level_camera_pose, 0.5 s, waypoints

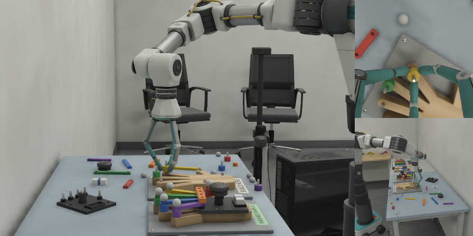R -30 407 1610, 0 100 0, 100 0 7, 18, tips 0 -16 199, 13 7 199, -13 8 199. Base. Camera 458, 0 16 99, 100 0 0
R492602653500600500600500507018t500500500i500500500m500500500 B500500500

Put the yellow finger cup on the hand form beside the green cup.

R492603653t500499500i500501500m499500500
